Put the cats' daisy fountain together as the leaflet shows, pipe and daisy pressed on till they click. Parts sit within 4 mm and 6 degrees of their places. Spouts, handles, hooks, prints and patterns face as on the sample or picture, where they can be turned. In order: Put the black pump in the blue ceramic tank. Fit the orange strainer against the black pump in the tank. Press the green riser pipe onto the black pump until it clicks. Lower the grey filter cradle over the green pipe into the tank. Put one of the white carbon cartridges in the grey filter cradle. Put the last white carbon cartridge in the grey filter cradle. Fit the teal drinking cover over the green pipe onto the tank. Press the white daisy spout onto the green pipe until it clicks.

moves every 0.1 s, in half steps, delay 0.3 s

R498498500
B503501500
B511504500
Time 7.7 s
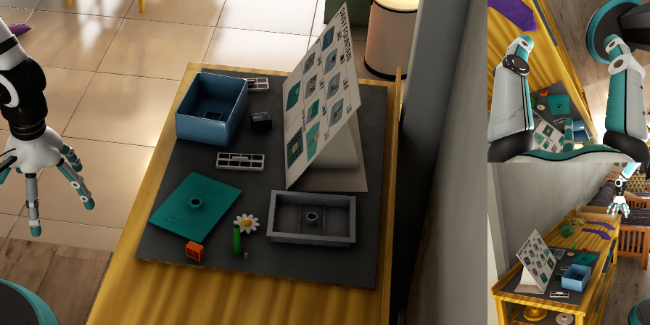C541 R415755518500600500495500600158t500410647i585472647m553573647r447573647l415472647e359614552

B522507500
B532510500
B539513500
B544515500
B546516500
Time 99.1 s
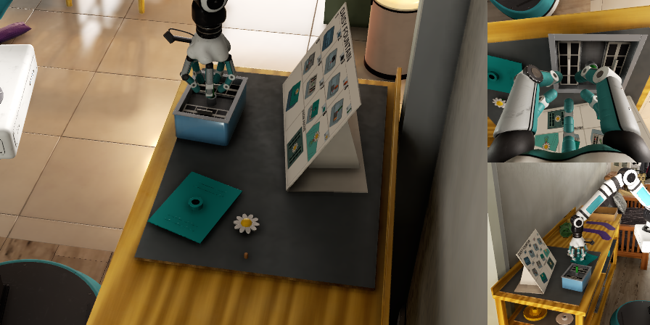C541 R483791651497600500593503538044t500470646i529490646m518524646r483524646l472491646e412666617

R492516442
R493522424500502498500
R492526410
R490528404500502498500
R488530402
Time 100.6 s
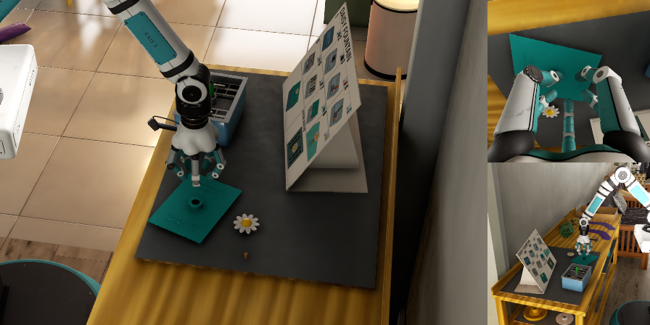C541 R478811591500600500594500534044t500470646i529490646m518524646r483524646l472491646e418666593

hold
hold
hold
hold
hold
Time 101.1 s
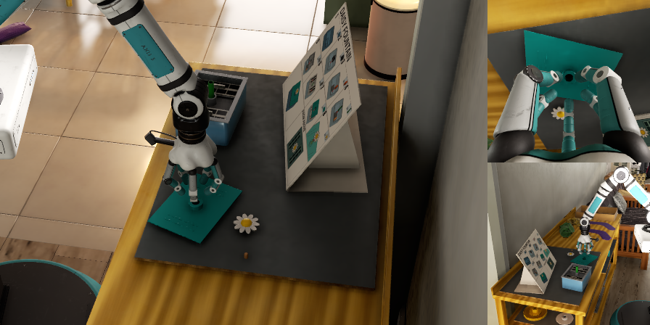C541 R477814584500600500594500533044t500470646i529490646m518524646r483524646l472491646e419667588

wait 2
R498512500
R498528500
R498540498
R498542498
R498536498
R498524500
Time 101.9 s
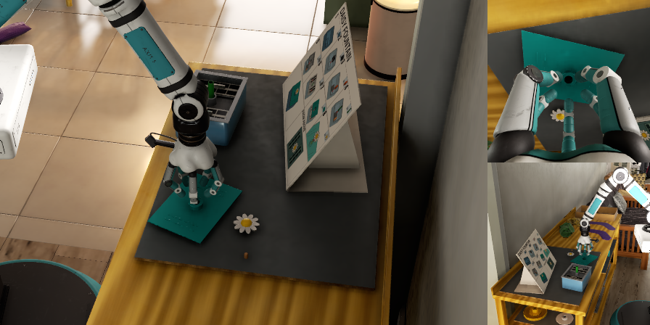C541 R478816584500600500594500533044t500470646i529490646m518524646r483524646l472491646e421669588

R498510500
hold
hold
Rt500502500i498501500m498498500r501498500l502501500
Rt500504500i496501500m497497500r502496500l504502500
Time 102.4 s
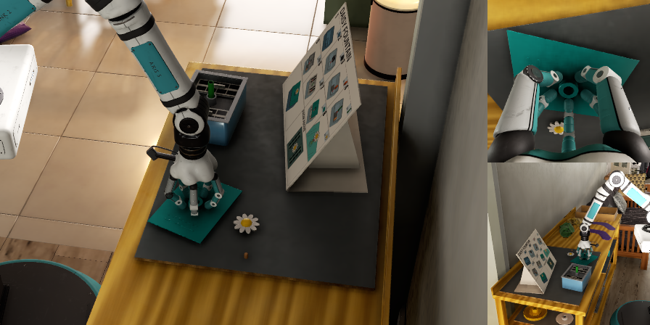C541 R477825584500600500594500533044t500470646i529490646m518524646r483524646l472491646e426674588

Rm497497500
Rt500504500i496501500m498496500r503496500l504501500
Rt500504500i496502500m498496500r503497500l504501500
R500500498m498496500r503497500l504501500
Rt500504500i496502500m497496500r503496500l504501500
Rt500499500i496501500m500501500r499500500l500501500
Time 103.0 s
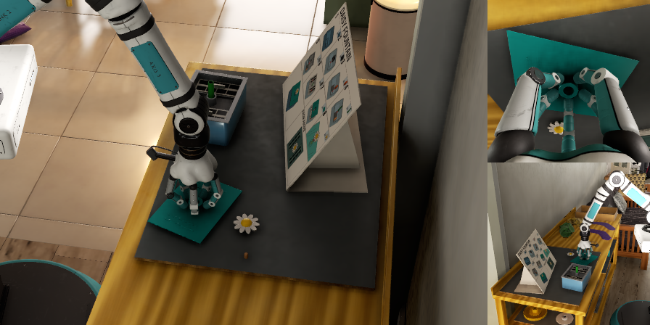C541 R477825584500600500594500533035t500474646i525491646m515521646r485520646l476492646e426674588

Ri496501500m500501500r499501500l499500500
Rt500505498i495501498m496494497r504494497l507502497
Rt500512495i486504492m490486492r511486492l516505492
Rt500517492i480507487m486481487r515480487l523508487
hold
Rr512482488
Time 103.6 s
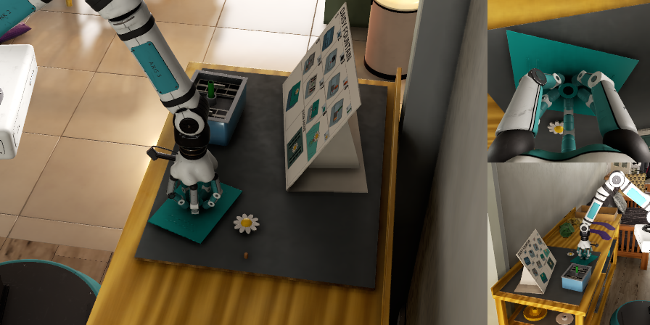C541 R478825584500600500594500533031t500476646i520493647m514519647r486519647l478493647e426674588

Ri480507488m487482488r512481488
Ri480507487m487481487r513481487
Rt500516492i479507487r513480487l522508487
R498490498t500517491m486480486r513480486l523508486
R498474498i478507486r513479486
R498456510m486479485r513479485l523508485
R501440526500498498500t500517490l524508485
R502432548500496500500
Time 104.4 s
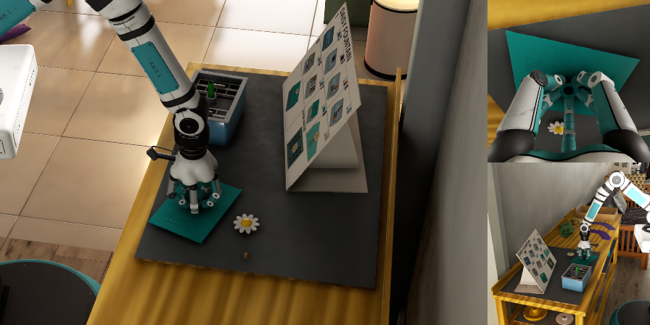C541 R477824584500600500594501533027t500478646i519494646m512517646r488518646l480493646e425674588

R505432570500494500500
R505438584500492500500
R506442590502492500500
R506446592502494500500
R506448592500494502500
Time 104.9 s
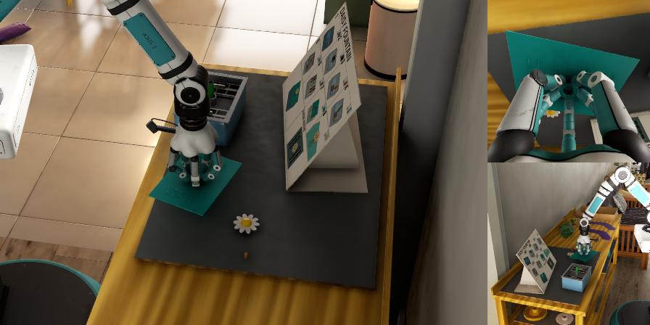C541 R478809594500600500593500536027t500478646i519494646m512517646r488517646l480493646e417665593

R506450594500492502500
R506454596502490500500
R506460596502490500500
R506466598502492500500
R506478600502492500500
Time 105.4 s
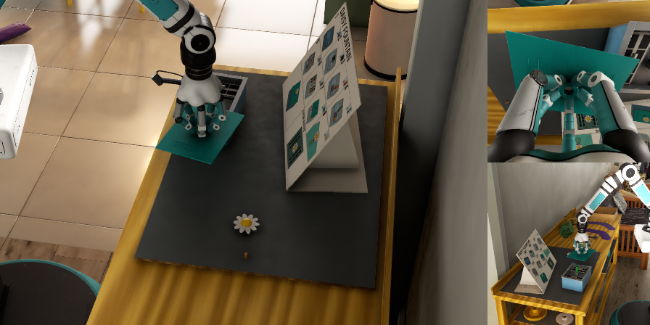C541 R480795620499600499591501542027t500478646i519494646m512517646r488517646l480493646e410661604

R506490602500490500500
R506500600500490500500
R506506592502492500500i478508486m487478485r513478485
R505508572502492500500
R502508548
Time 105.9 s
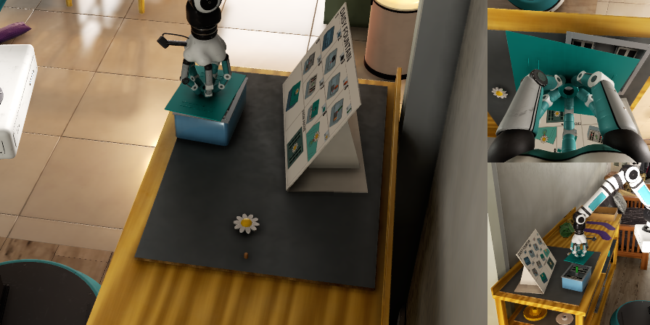C541 R482788648500600499586501550027t500478646i519494646m512517646r488517646l480493646e409663615

R499504526
R498498510
hold
hold
hold
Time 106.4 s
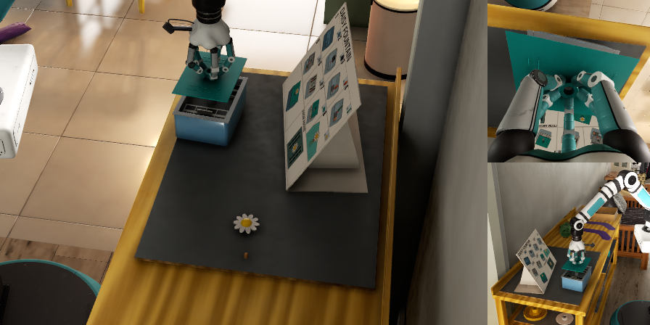C541 R484791665499600499584501555027t500478646i519494646m513517646r488517646l480493646e412669623

hold
hold
R498498496
Ri479508486m487478485r512477485l523509485
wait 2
R498508498500500498500
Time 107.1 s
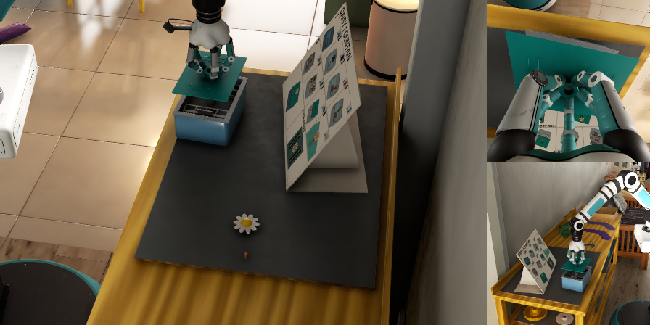C541 R484791666499600500584501555027t500478646i519494646m513517646r488517646l480493646e412669623

R498520496
R498522496
R498518498
R498516498
R498514498
R498506498
